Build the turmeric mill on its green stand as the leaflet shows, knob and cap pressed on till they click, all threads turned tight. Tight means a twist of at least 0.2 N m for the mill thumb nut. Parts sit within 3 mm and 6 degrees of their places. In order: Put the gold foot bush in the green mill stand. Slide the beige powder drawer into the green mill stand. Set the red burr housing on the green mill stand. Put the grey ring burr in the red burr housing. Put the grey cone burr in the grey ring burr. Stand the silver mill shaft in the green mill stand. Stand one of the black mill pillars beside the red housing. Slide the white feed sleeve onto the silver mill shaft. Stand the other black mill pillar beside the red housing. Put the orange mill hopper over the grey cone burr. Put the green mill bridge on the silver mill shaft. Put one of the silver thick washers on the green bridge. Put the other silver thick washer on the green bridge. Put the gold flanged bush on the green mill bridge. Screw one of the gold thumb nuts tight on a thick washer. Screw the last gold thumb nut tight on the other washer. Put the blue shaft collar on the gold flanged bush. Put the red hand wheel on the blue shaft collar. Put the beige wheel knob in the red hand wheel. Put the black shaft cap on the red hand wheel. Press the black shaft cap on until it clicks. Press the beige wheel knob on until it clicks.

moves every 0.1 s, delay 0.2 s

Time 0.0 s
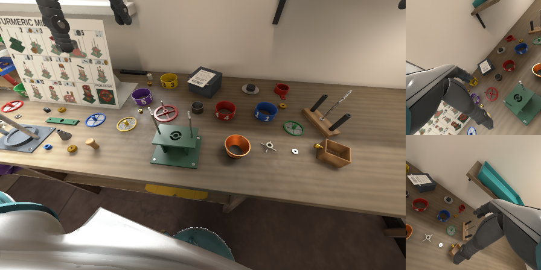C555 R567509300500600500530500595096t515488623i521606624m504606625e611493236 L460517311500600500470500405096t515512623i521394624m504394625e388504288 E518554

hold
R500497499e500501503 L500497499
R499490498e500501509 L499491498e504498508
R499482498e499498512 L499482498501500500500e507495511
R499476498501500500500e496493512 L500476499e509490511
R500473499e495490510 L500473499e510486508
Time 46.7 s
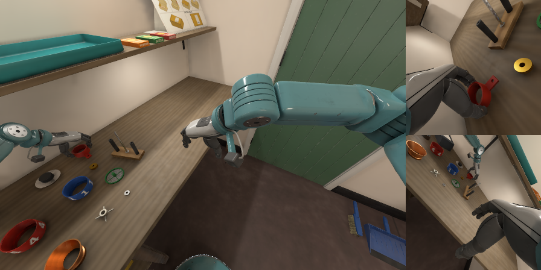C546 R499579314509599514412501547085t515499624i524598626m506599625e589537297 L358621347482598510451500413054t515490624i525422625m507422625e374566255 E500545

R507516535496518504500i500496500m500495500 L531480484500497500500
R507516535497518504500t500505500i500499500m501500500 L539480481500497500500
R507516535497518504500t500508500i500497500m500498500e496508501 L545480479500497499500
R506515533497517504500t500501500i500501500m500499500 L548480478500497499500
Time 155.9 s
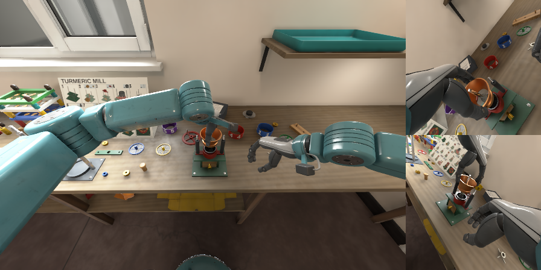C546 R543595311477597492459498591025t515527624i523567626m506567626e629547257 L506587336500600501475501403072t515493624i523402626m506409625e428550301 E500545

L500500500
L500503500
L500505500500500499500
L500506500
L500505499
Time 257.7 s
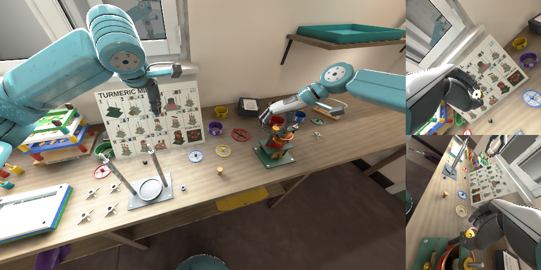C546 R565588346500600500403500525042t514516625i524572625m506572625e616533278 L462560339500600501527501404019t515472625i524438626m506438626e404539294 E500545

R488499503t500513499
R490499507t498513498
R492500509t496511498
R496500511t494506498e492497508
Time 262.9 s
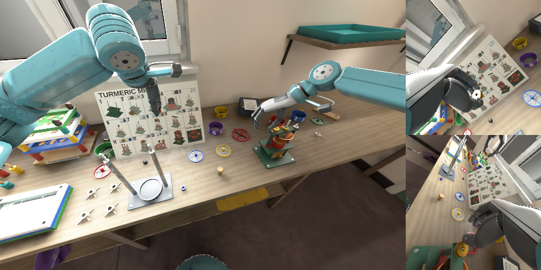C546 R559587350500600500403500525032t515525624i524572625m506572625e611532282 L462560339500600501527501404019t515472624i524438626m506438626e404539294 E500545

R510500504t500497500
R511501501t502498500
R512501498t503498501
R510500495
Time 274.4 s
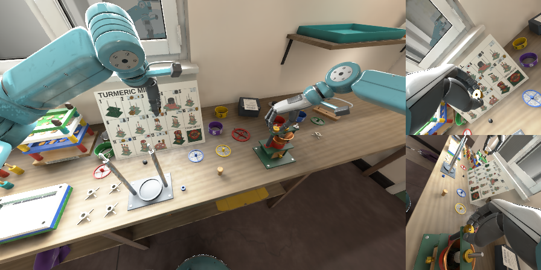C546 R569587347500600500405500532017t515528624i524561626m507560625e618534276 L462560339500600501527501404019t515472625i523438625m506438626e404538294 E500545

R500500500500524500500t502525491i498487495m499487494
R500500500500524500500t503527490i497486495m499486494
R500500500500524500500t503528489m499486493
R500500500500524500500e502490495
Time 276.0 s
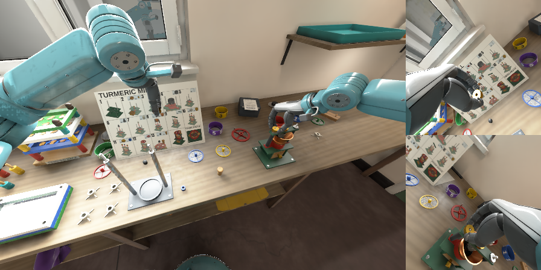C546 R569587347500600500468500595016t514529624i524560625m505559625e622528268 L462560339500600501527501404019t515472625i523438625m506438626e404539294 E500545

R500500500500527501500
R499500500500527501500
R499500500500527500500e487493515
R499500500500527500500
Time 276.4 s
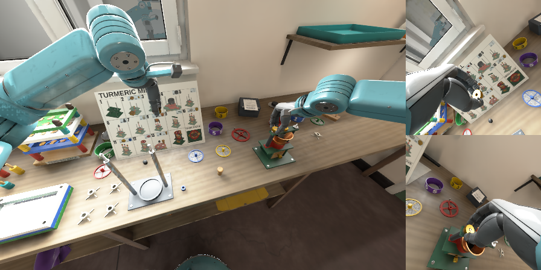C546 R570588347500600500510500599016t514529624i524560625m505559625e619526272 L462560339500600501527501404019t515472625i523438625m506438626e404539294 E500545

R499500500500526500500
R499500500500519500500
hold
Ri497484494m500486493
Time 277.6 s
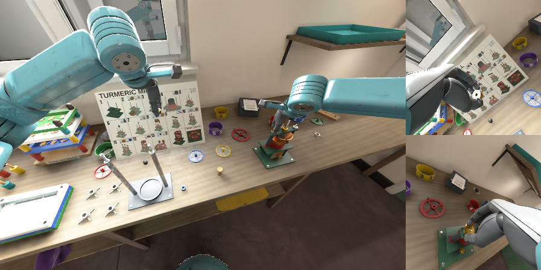C546 R569588347500600501549499587019t512527624i524561626m505562626e613524279 L462561339500600501527501404019t514472624i524438625m506438626e404539294 E500545

Rt501494500i500508500m500508500 Li499503499
Rt502493500i500510500m501512499
R500500500500501500500t502496500m501509499
Rt502499500m501504500
Rm501500500
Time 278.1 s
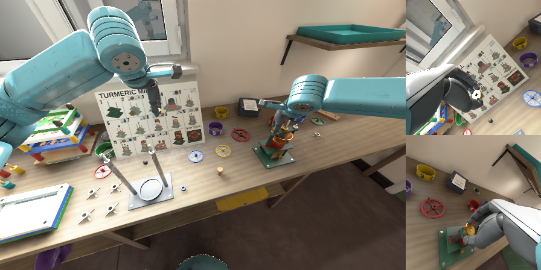C546 R569588347500600500549500587035t513521624i524570626m505571625e613524279 L462561339500600501527501404019t514472624i523439625m506438626e404539294 E500545

hold
hold
Lt501493499i500502500
hold
hold
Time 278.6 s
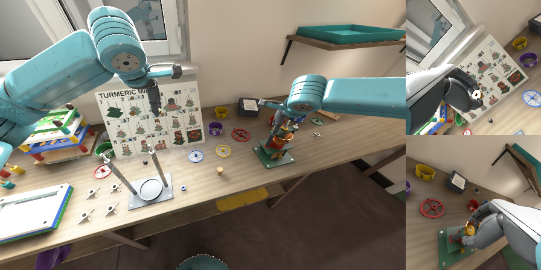C546 R569588347500600500550500587037t515521624i524572626m506573625e613524279 L462561339500600501527501404019t514472624i523438625m506438626e404539294 E500545

hold
R501500500499483500500e510500489 Le500500501
R501500500499466500500
R501500500500458500500
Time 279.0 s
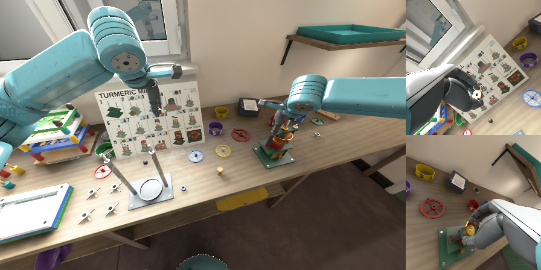C546 R569588347500600500542500591037t515521624i524572626m506573625e614524278 L462561339500600501527501404019t515472625i524438626m506438626e404539294 E500545

R500499500501457501500e519507478
R500500500500457501500
R501500500500457500500
R501501501501458500500
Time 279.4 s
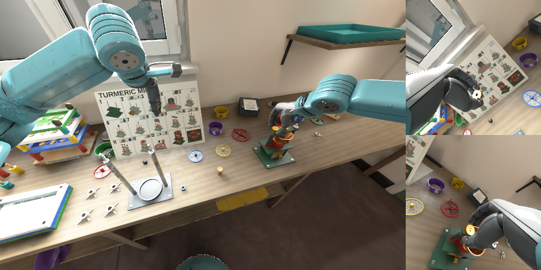C546 R569588347500600500491500600037t515521624i524572626m506573625e620526271 L462560339500600501527501404019t515472625i524438626m506438626e404539294 E500545

R500499501501459500500
R500500500500459500500
R500500499500457500500
R500500500500456500500
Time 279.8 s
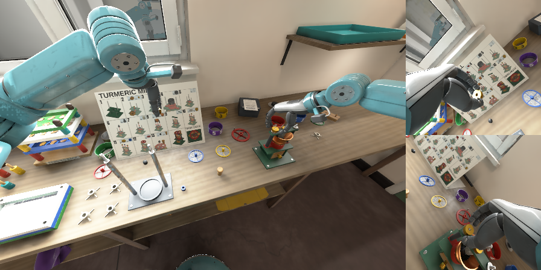C546 R570588347500600500431500573037t515521624i524572626m506573625e622531269 L462561339500600501527501404019t515472625i524438626m506438626e404538294 E500545

R499500500501458500500e483508524
R498500500501472500500
hold
R500499499500498500500
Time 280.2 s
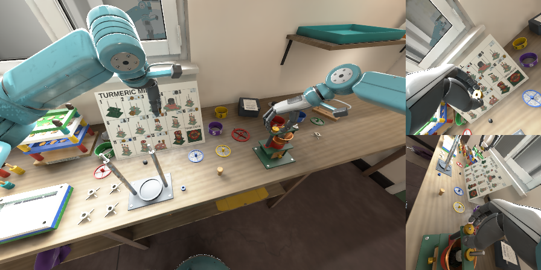C546 R569588347500600500405500530037t515521624i524572626m506573625e618534275 L462561339500600501527501404019t515472625i524438626m506438626e404538293 E500545

hold
R500500500
Rt500505500i500494500m500495500
hold
Ri500494500
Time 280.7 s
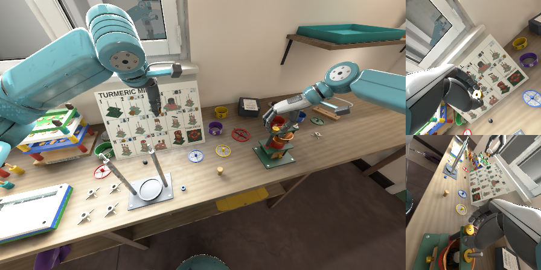C546 R569587347499600500403500525037t515521624i524572626m506573625e616534277 L462560339500600501527501404019t515472625i524438626m506438626e404538294 E500545

Rt500504500i500494500m500495500
Rt500504500i500494500m500495500
Ri500494500m500495500
Rt500499500m500495500
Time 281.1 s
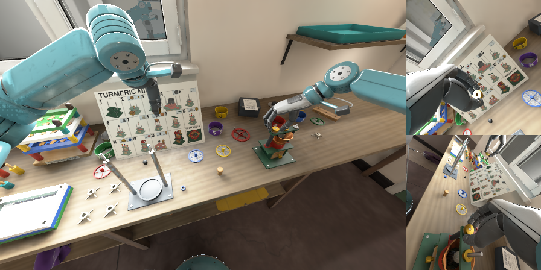C546 R569587347500600500403500525026t515526624i524566626m506567625e616534277 L462560339500600501527501404019t515472625i524438626m506438626e404538294 E500545

Ri500499499m500495500
Rm500495500
Rt501506499i499495499m500499499
Rt502518495i498489497m499494496
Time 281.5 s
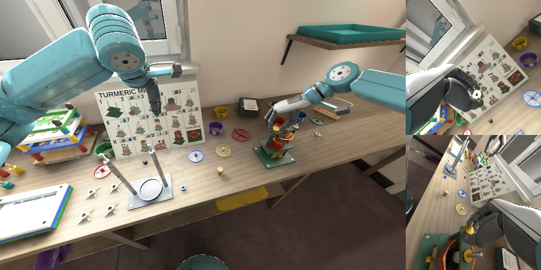C546 R569587347500600500403500525021t515526624i524562626m506561626e616534277 L462560339500600501527501404019t515472625i524438626m506438626e404538294 E500545

Rt503526491i498485495m499490494
Rt502523492i498486495m499490495
Rt503522493
R500500500500504500500
R501500500500514500500m500491496
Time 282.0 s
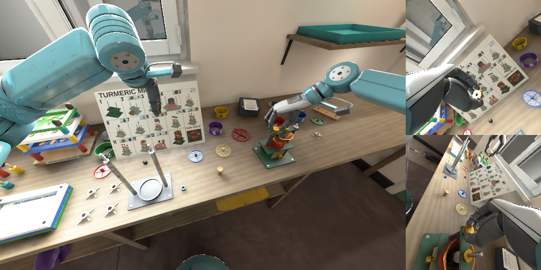C546 R569587347500600500403500525017t514529624i525561626m506560624e616534277 L462560339500600501527501404019t515472625i524438626m506438626e404538293 E500545

R501500500500521500500
R500500500500524500500
R500500500500525500500t505521493e509490486
R500500500500525500500
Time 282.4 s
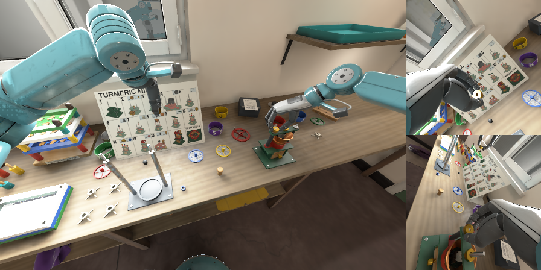C546 R569587347500600500410500545016t513529624i525560626m506560624e620533273 L462560339500600501527501404019t515472625i524438626m506438626e404538294 E500545

R500500500500524500500t506521493i496486495m500491497
R500500500500524500500
R500500500500524500500
R500500500500525500500
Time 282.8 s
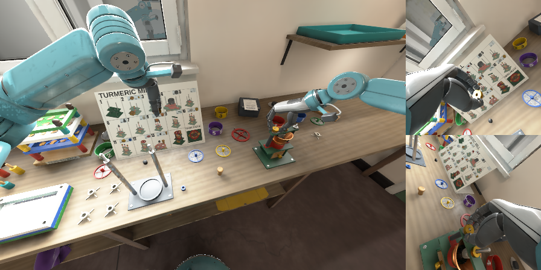C546 R569588347500600500431500573016t512529624i525560626m506560625e622529269 L462561339500600501527501404019t515472625i524438626m506438626e404538294 E500545

R500500500500521500500
Rt507522493
R501500501t508524492i497486495m500490495
R501500501500501500500t508527490i497485494m500488494
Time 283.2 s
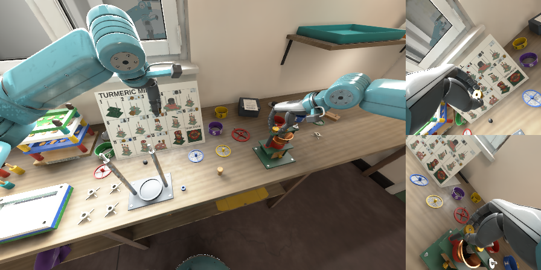C546 R569587347500600500456500590016t512529624i524559625m506560625e623527268 L462561339500600501527501404019t515472625i524438626m506438626e404538294 E500545

Rt508530488i496483493m499487494
Rt508531488m499487494
R500500500500501500500
R501500501499510500500i497482493e497494500
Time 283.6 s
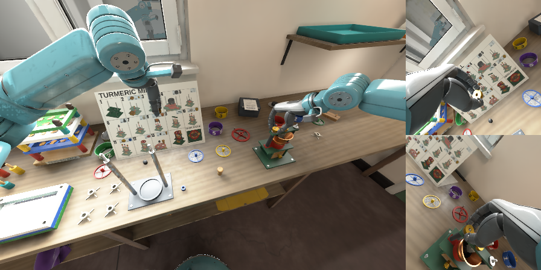C546 R569587347500600501457500590016t514529624i524559625m506560625e623528268 L462560339500600501527501404019t515472625i524438626m506438626e404538294 E500545

R501500500499520500500
R501500500500526500500
R501500500500527500500
R501500501500527500500
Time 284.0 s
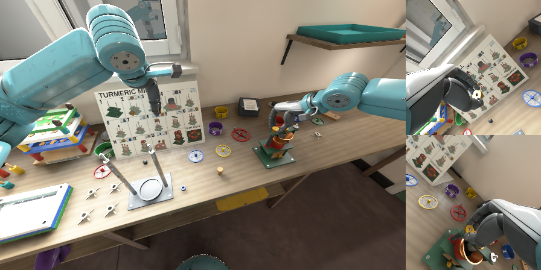C546 R569587347500600500474500597016t514529624i524559626m506560625e622525268 L462560339500600501527501404019t515472625i524438626m506438626e404538294 E500545

R500500501500527500500
R500500500500527500500e488492513
R501500500500528500500 Li499503498m500504498
R501500500500528500500
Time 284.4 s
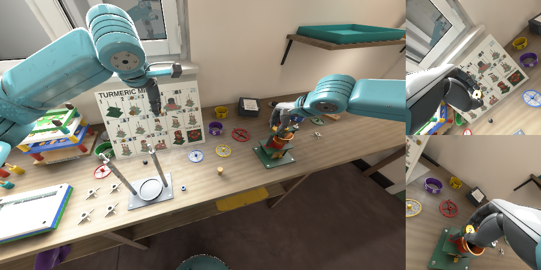C546 R569587347500600500507500600015t513529624i524559626m506560625e619524272 L462560339500600501527501404019t515472625i524438626m506438626e404538294 E500545

R501500500500526500500
R501500500500517500500
R501500500500508500500
Rt513531488i496484493
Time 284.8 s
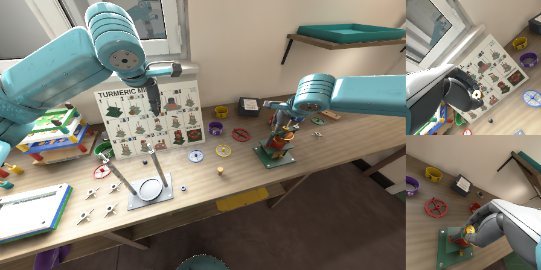C546 R569587347500600500543499590015t511530624i524558625m506561625e613521277 L462560339500600501527501404019t515472625i523439625m507438625e404538293 E500545

hold
hold
R500500500500500500500
hold
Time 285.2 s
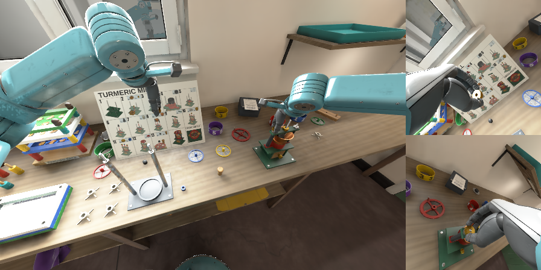C546 R569587347500600501549499587015t510529624i524557625m506561625e612521279 L462560339500600501527501404019t515472625i523439625m507438625e404538293 E500545

Rt514531487
hold
R500500500500500500500
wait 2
Rt514531487i496483492
Rt511524492i497487494m500489495
Rt504508498i499496498m500496498
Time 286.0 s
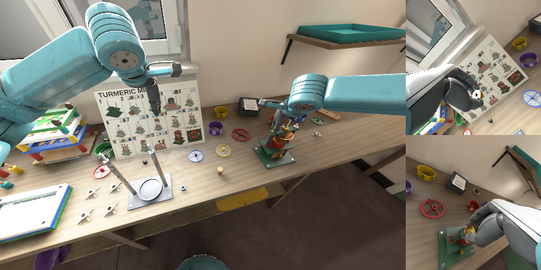C546 R569587347501600501548499588015t512529624i524557625m506561625e612521279 L462560339500600501527501404019t515472625i523439625m507438625e404538294 E500545

Rt499500500i501500500m500501500
Rt499499500i500501500m500501500 Lt501492498i500502500
Rt500499500i500502500m500501500
Rt501498500i499503500m500502500
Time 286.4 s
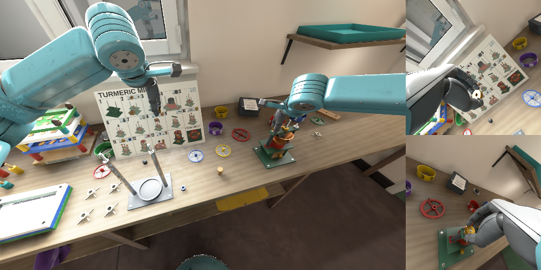C546 R569587347501600501549499587018t511528624i525558625m506563625e612521279 L462560339500600501527501404019t515472625i523439625m507438625e404538294 E500545

Rt502495500i500507500m500506500
Rt503491500i500514500m500511500
Rt503494500i500512500m500508500
Rt502498500i500507500
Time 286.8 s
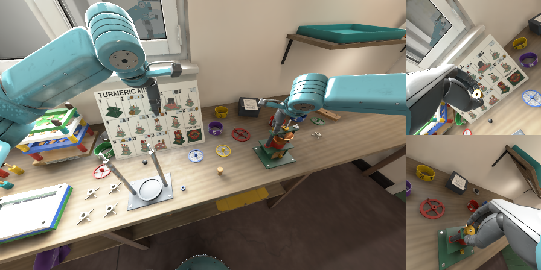C546 R569587347501600501549499587026t512524624i524564625m506566625e612521279 L462560339500600501527501404019t515472624i523438625m507438625e404538293 E500545

hold
Rt501502500i500499500
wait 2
R501500499499485501500
R501500499499469501500
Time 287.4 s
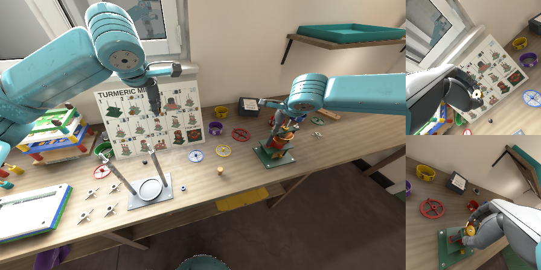C546 R569587347501600501549499587037t515521624i524572625m506573625e612521279 L462560339500600501527501404019t515472624i524438625m507438625e404538294 E500545

R502500499500461500500
R501500499500460500500e517506479
R500500500500460500500
R500499501500462500500
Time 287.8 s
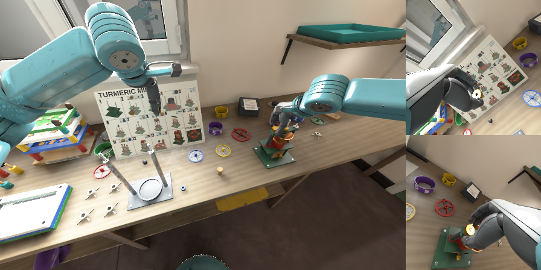C546 R569587347500600500509500600036t515521624i524572625m506573625e618524273 L462560339500600501527501404019t515472624i524438625m507438625e403538294 E500545

R501500501501476500500
R501500500501490500500
R500500499500498500500
hold
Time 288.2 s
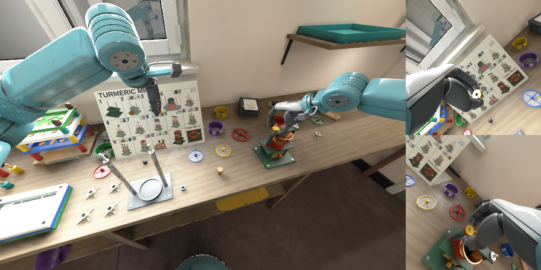C546 R569587347500600500467500594036t515521624i524572625m506573625e622526268 L462560339500600501527501404019t515472624i524438625m507438625e404538293 E500545

hold
Rt500504500i500495500m501495500
hold
Rt500504500i500495500m500495500
Rt500504500i500495500m500495500
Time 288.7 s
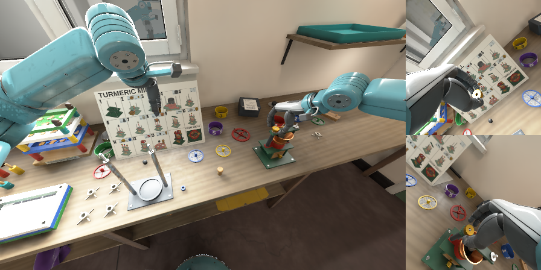C546 R569587347500600500466500594031t515524624i524569625m507570625e622526267 L462560339500600501527501404019t515472624i524438625m507438625e404538293 E500545

Ri500495500m500495500
Rt500503500i500495500m500495500 Lt499493498m500504499
Rt500504500i500495500m500495500
Rt500499500m500495500
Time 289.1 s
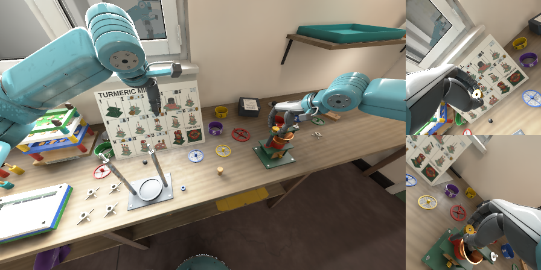C546 R569587347500600500466500594023t515527624i524564625m507565625e622526267 L462560339500600501527501404019t515472624i524438625m507438625e404538294 E500545

Ri499500500m500497500
Rt501512497i498494498m500495497
Rt503525492i498488496m499490495
Rt503525491i498487495m499489494
R500500500t502522493i498488496m499490495
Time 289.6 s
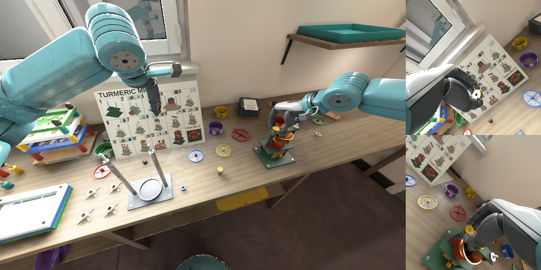C546 R569587347500600500466500594019t515528624i524562626m507561625e622526267 L462560339500600501527501404019t514472624i524438625m507437626e404538293 E500545

Rm500489495
R500500500500505500500i498487496 Lt501494499
R500500500500514500500t503522493
R500500500500521500500
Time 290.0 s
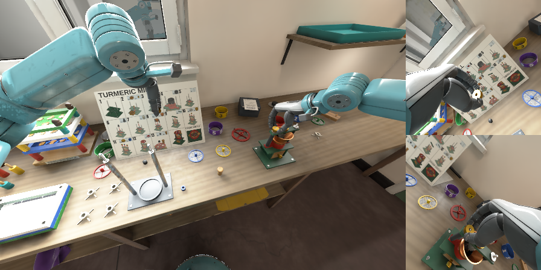C546 R569587347500600500468500595017t514529624i524561625m507560625e622526267 L462560339500600501527501404019t514472624i524438625m507437626e404538293 E500545

R500500500500524500500t504523492e493494508
R500500500500525500500t506522493i497489496
R500500500500525500500t508525491i497488495m498488494
R500500500500524500500t510528490i497487495m498485494
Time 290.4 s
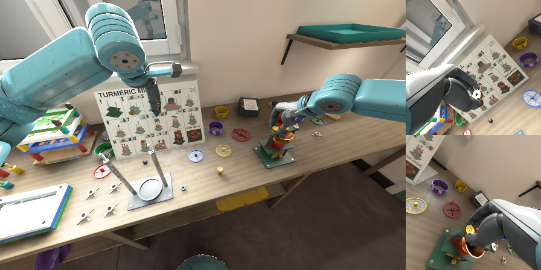C546 R569587347500600500500500600016t510530624i525559625m507561625e620524270 L462560339500600501527501404019t515472624i523438625m507438626e404538294 E500545

R500500500500524500500t512531488i497486494m498484492e488493513
R501500500499525500500t514531488
R501500500499525500500t516530488m499483492
R499500500500519500500t508515496i497493498m500492497
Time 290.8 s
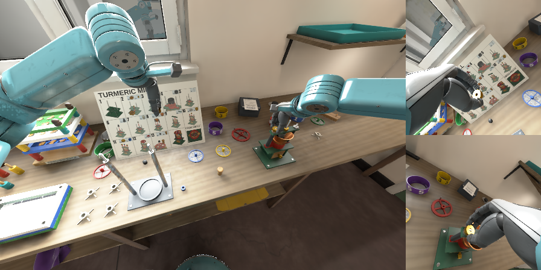C546 R570587347500600500533500594013t507531623i525558625m506560625e615522276 L462560339500600501527501404019t515472624i523438625m507438626e404538294 E500545

R499500500500510500500t500499500i499499500m500502501
Rt501498500i499500500m500503501
R499500500500501500500t502497500i500501499m500503500
Rt502497500i500501499m500503500
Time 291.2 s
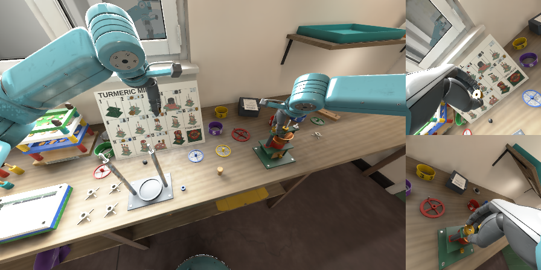C546 R570587347500600500549500587016t505530623i526560625m506562625e612522278 L462560339500600501527501404019t515472624i523438625m507438626e404538294 E500545

Ri500502500m500503500
Rt504492501i499511500m500509500
Rt506494501i499514500
Rt506495501i498510500
